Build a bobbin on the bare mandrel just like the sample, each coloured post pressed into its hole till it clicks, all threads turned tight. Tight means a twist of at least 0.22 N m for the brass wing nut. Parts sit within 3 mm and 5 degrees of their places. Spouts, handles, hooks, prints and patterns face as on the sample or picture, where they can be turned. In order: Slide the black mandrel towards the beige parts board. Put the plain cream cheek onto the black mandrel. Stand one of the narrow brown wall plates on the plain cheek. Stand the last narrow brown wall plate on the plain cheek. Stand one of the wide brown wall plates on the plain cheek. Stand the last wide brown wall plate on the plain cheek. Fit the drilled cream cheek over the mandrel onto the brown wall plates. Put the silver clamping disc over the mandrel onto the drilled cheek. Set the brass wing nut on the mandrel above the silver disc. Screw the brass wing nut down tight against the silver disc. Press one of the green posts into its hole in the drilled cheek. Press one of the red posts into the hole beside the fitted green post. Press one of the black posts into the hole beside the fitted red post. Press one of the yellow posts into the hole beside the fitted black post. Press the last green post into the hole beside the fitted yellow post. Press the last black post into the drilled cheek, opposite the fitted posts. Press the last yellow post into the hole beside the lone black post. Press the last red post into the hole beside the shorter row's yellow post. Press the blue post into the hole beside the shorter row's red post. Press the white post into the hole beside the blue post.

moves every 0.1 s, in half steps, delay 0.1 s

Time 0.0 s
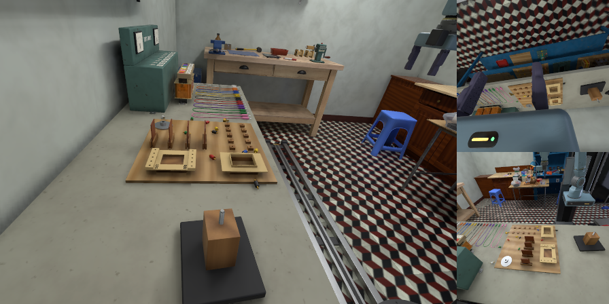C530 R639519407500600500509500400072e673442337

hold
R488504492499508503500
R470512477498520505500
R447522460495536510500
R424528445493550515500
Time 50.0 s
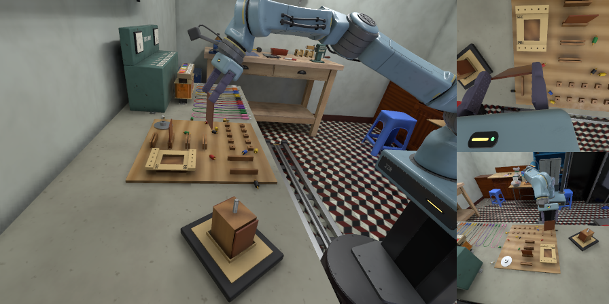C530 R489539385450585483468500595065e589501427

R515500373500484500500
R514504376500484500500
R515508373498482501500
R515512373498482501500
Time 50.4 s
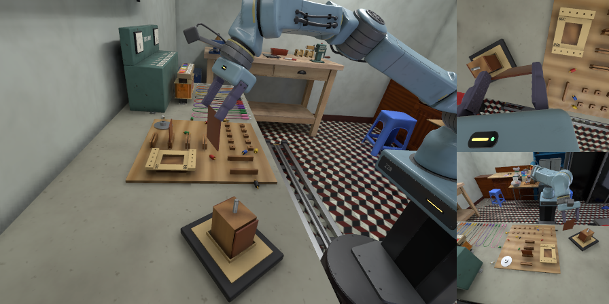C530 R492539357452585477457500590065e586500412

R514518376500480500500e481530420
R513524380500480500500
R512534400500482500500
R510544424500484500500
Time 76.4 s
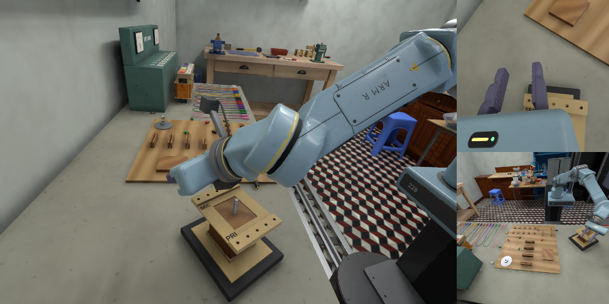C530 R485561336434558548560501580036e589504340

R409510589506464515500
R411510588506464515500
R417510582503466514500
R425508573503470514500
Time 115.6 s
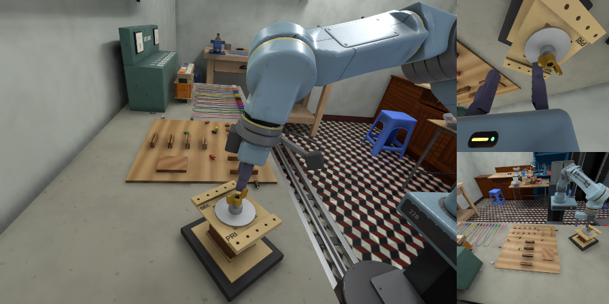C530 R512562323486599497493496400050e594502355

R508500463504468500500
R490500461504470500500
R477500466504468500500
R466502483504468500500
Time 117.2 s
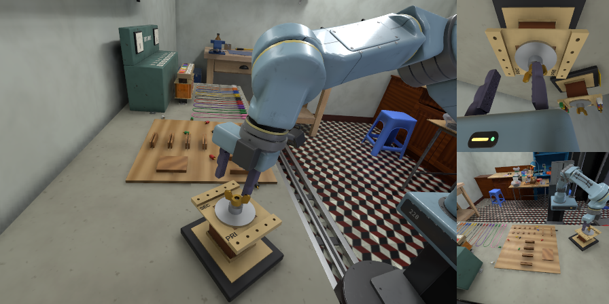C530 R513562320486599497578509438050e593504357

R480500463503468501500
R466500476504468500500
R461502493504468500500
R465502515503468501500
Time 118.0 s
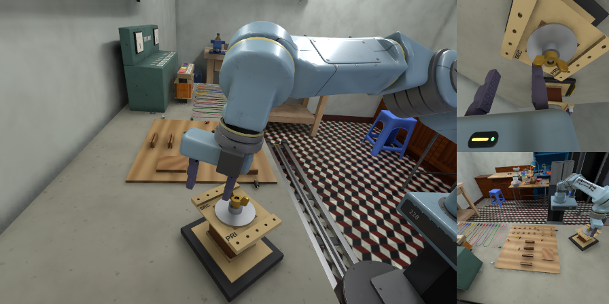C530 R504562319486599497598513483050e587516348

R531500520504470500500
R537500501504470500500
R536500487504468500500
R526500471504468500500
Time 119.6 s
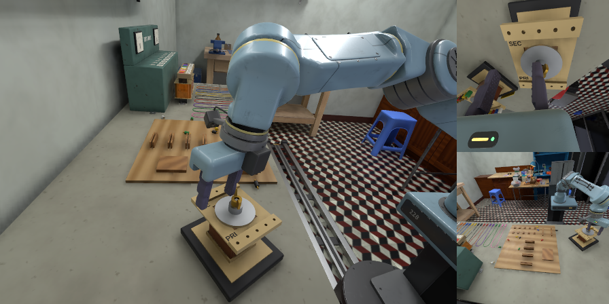C530 R506562321486599497568512573050e588513352

R537500495
R526500488
hold
hold
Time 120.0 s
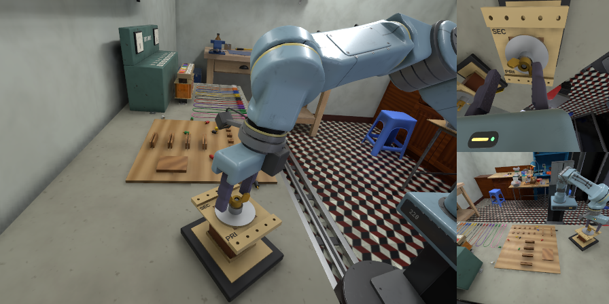C530 R512562321486599497564512576050e592506360

hold
R498504501502484499476
R494508502504470499500
R491510503504466500500
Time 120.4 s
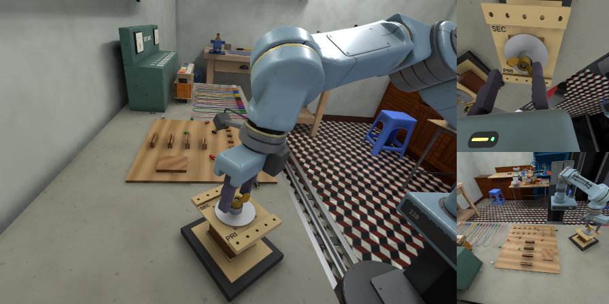C530 R512563321486599497557511581042e592507360

R493508505503468501500
R497502503500482500500
R498500501500494500500
hold
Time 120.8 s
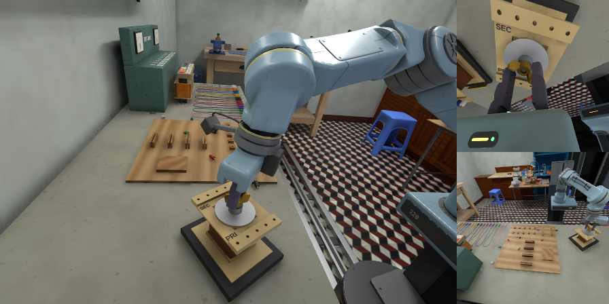C530 R511564321487599496542509590026e591509360

hold
R504502499497528499500
R506502498493556498500
R507500495491566499500
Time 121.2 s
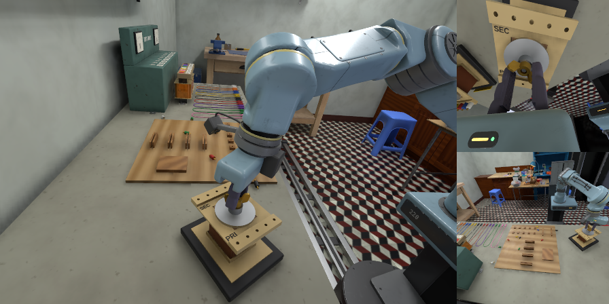C530 R511564321487599496554510584026e591508360

R505500496490564497500
R504500494490564497500e502496499
R502500495491564499500
R502500495491564499500
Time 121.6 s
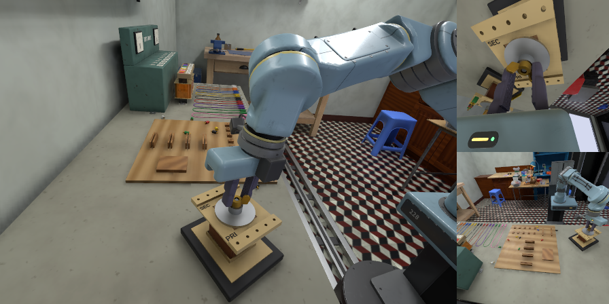C530 R512564320486599496587514547026e592507359

R502498493492566496500
R502498493492566496500
R500498494490566497500
R500498494490564497500
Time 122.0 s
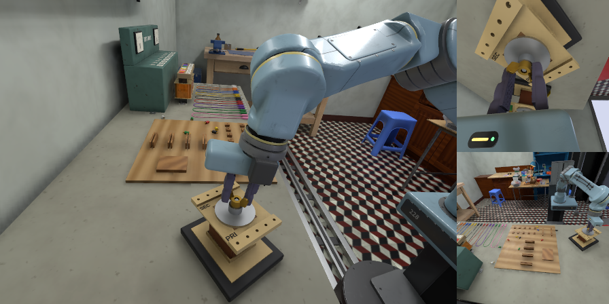C530 R513564318487599496599513499026e592505357

R498498494491564499500
R498498494491564499500e500500494
R495498493490566497500
R494498496490566497500
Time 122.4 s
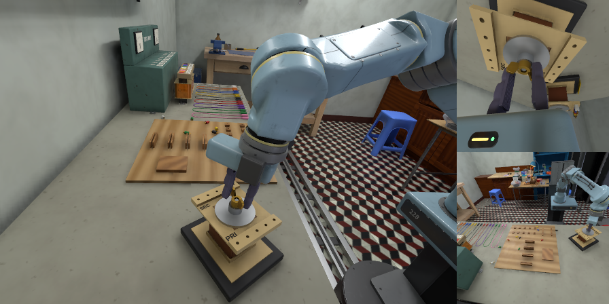C530 R513564317487599496587510452027e593505354

R494500496493562498500
R497500497494546500500
R497500497496532500500
R497500499496524500500
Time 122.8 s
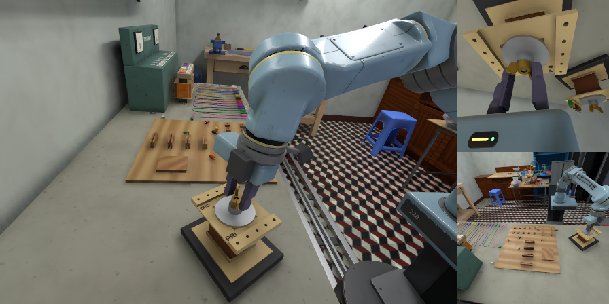C530 R512564316486599496562506422027e592506352

R497500499496522500500
R496500500496524500500
R497500499496522501500
R498500501498514501500
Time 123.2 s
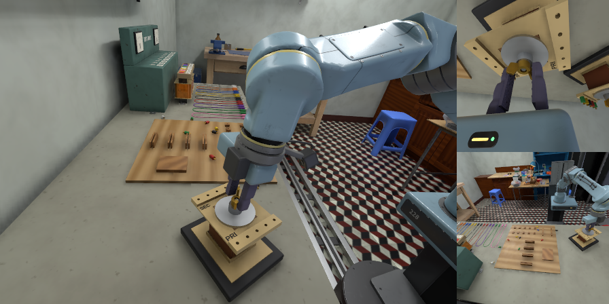C530 R511564315487599496548503412027e592506350

R498500501
hold
hold
R501500502501488502504
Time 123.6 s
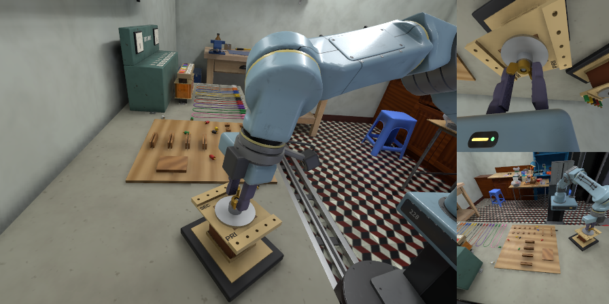C530 R511564315487599496545503411027e592506350

R501500502503474503500
R501500502503480503500
hold
hold
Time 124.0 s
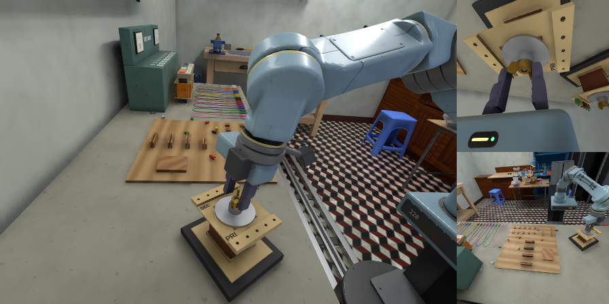C530 R511564316486599497557505418031e592506351

hold
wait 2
R500480500
R497464503498502501500
R484472514495510504500
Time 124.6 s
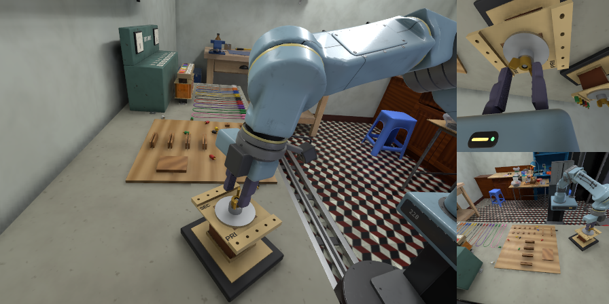C530 R511561316486599496556505417031e593505351

R464490530494522507500
R442508551490536514500e482528526
R425516568489546521487
R414522583488552526500
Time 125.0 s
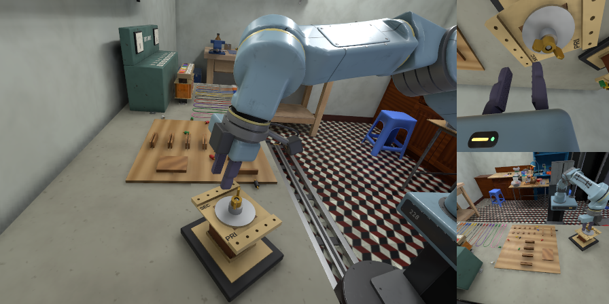C530 R502560324477597494537504407031e591508353

R410522580489554528500
R418518577493550526500
R426516570496544523500
R444512551498534518500
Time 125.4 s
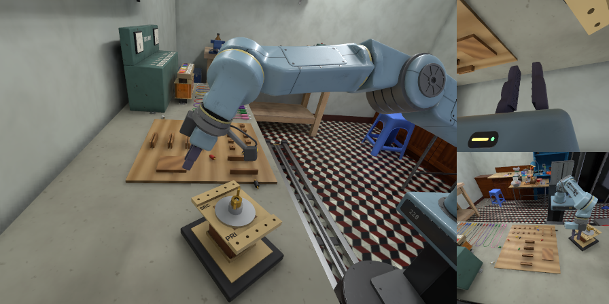C530 R484564342458591500499500400018e586519357

R461510534500524513500
R475504520501516508500e483576470
R487504511e491562476
R495504504501502502500
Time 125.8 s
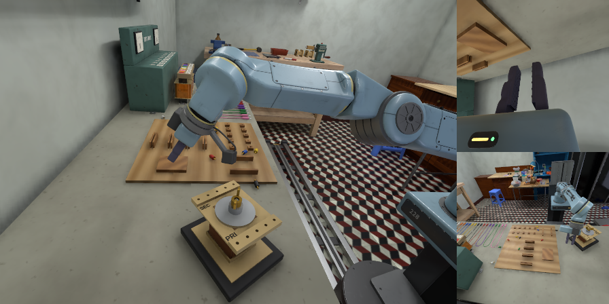C530 R476566349451587507482499402018e581535352

hold
R500500500
hold
B500496500
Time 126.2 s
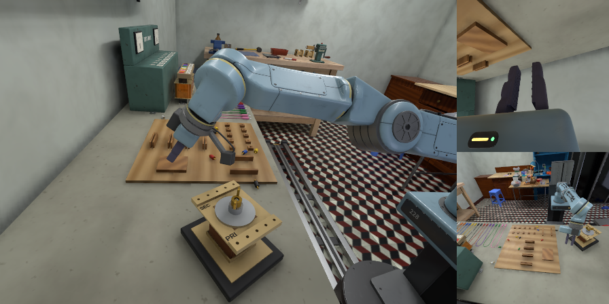C530 R476566350451587508482499402018e581538351

B500487500
B500476500
B500465500
B500456500
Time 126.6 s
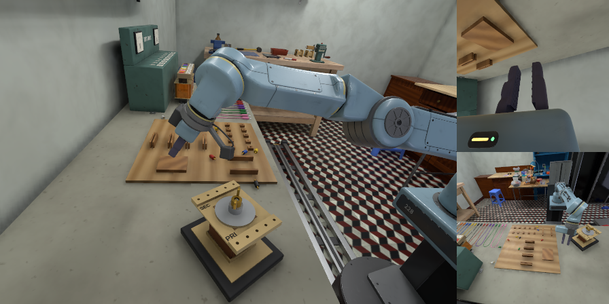C530 R475566357451587508482499402018e580538356

B500450500
B500444500
B500439500
B500436500
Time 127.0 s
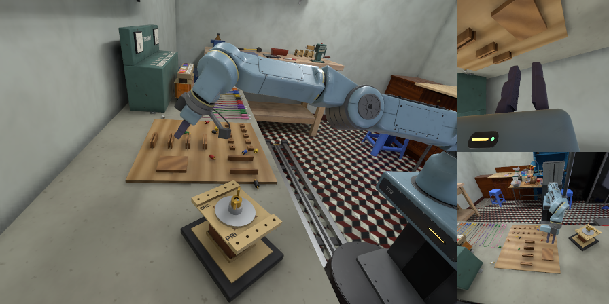C530 R473566380451587508482499402018e579538377

B500437500
B500439500
B500442500
B501447500
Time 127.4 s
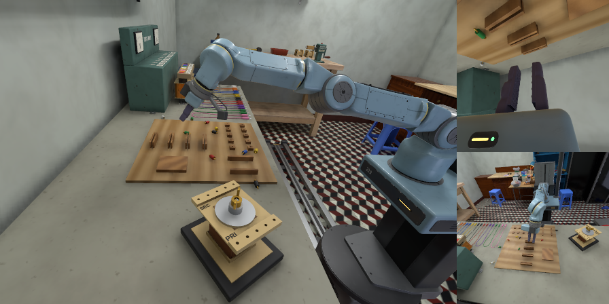C530 R471566407451587508483499402018e576538405

B501455500
B500462500
B500471500
B500482500
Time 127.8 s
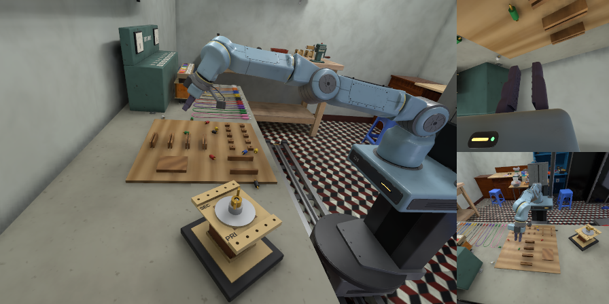C530 R470566427451587508482499402018e575538426

B500493500
hold
hold
hold
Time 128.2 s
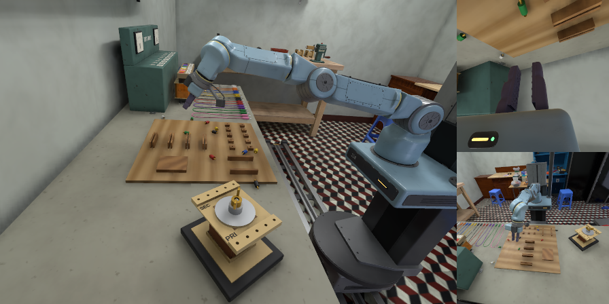C530 R469566429451587508483499402018e574538431

hold
R500516500e503468520
R499530498e507456531
R502542499e503470525
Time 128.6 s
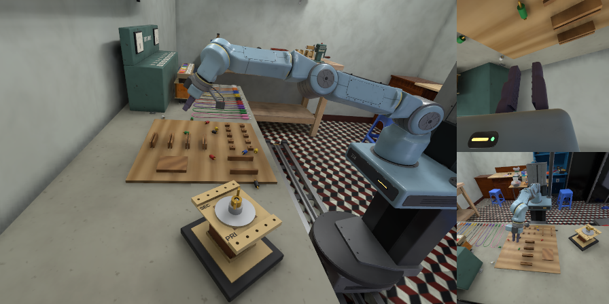C530 R469569430451587508482499402018e575535432

R500560494e500492517
R500568496
R499554498
R500532500
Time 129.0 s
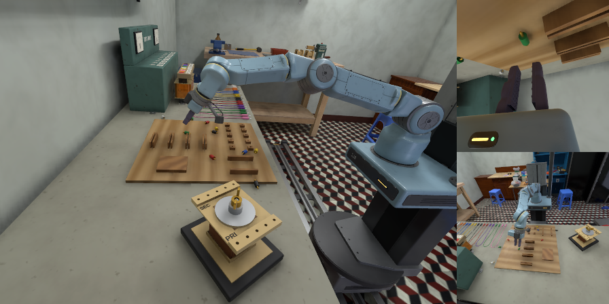C530 R469581429451587508483499402018e575533437

R500514500
hold
hold
R498516501500498500500
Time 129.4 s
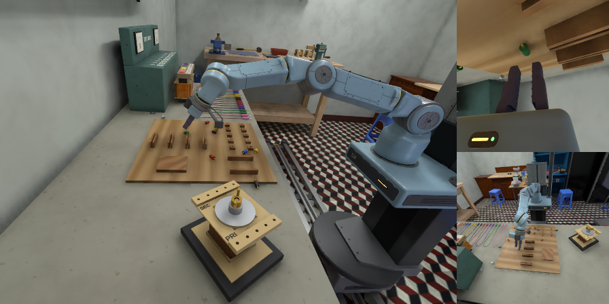C530 R469584429451587508482499402018e575534437

R498530501
R498532501502498499500
R500524500
hold
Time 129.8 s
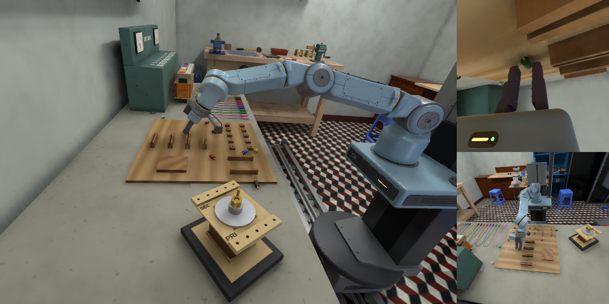C530 R469590429451587508484500401018e574536438

R500504500
hold
R500500500500500500482
hold
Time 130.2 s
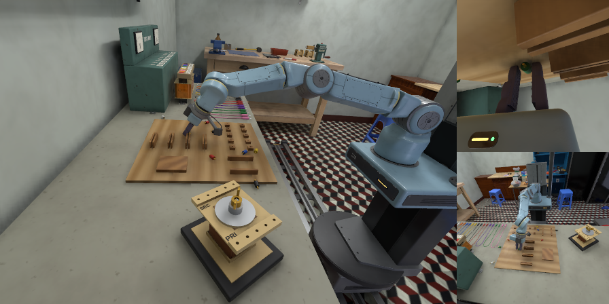C530 R469591429451587508484500401018e574537438

hold
hold
hold
hold
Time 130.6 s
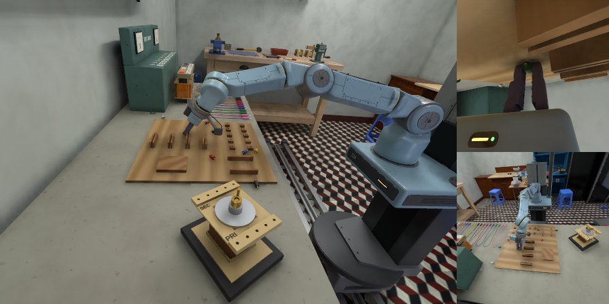C530 R469591429451587508484500401011e574537438

hold
hold
R501482497500496500500
R505462492501492497500
R521456475505474490500
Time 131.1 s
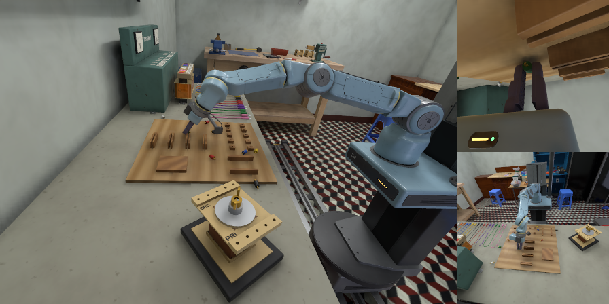C530 R469588428451587507486500401010e574536438

R538464454508454482500
R557470434509438479500
R571474416509428478500
R580482404507428478500
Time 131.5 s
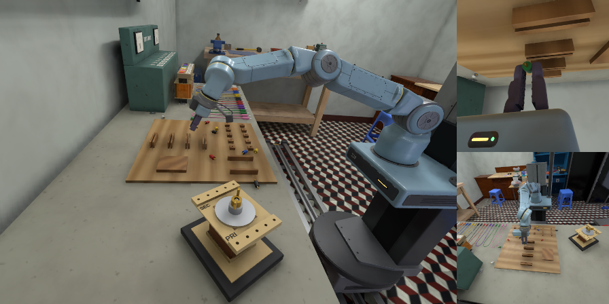C530 R479580417461592496524506403010e577526438

R583488401504430482500
R583494401499432485500e513468501
R579498402496436489500e510478503
R581500402495436491500e508482499
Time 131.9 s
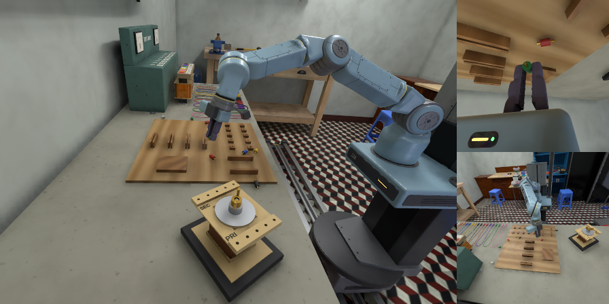C530 R497578395479596482570502429010e580517438

R580502404493436494500e505490496
R581508402490434495500
R581510402486434497500
R582516404480428499500
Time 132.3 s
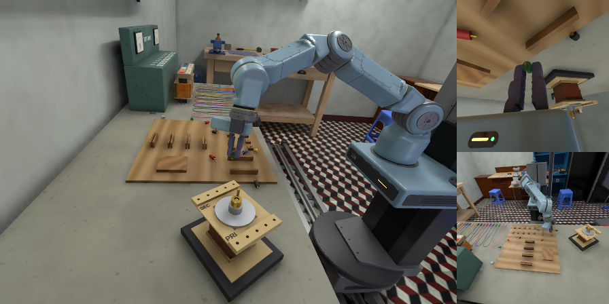C530 R515578373495595470596496471010e582514437

R575524410477428502500
R562530426476434505500
R547534442478444504500
R528534466484464502500
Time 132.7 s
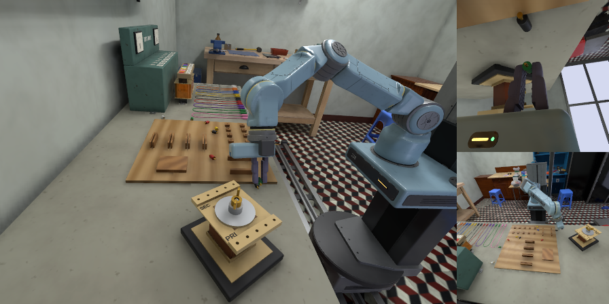C530 R530584355512589457597498524010e579520436

R513530482492484501500
R505516496496494501500
R502506499
hold
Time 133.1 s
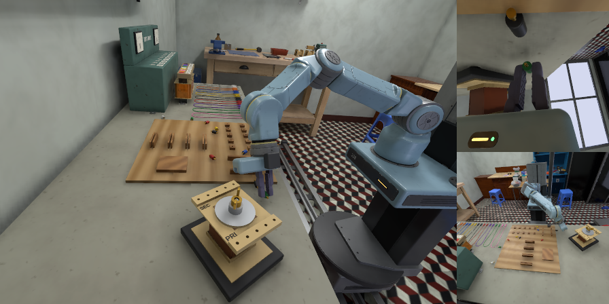C530 R533589352517587453593501536010e577526435

hold
R498508501
R500514500
R499518498
R500516500
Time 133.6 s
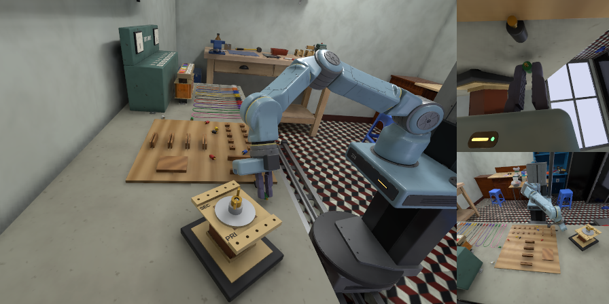C530 R533590352517587453593501536010e577527435

R500510500
hold
hold
R500500500499500498510
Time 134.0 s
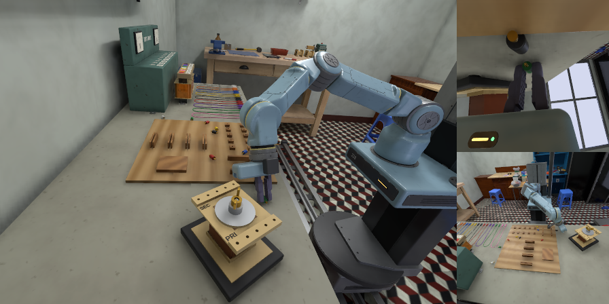C530 R533592352517587453593501536010e576528435

R500500500499500498506
hold
hold
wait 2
R501484502501500502500
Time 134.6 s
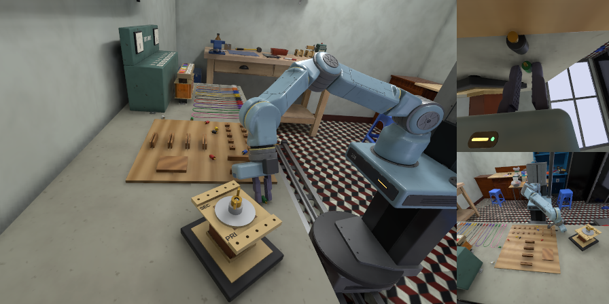C530 R533592352518586453593500536017e576529435

R503470501506500504500e506478498
R503474501522500509500
R503486501542500514500
R504492500557500521500
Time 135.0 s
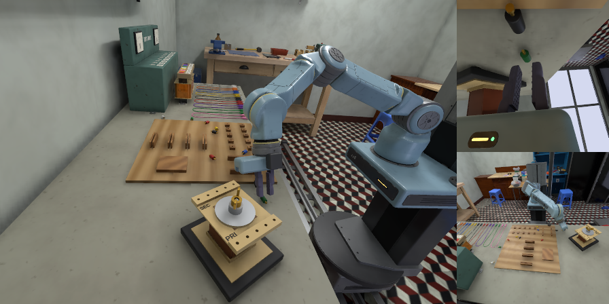C530 R533588352513592463593501536017e578524433

R503494503567500526500
R501492502572500529500
R501488504575500530500
R501486504574500528500
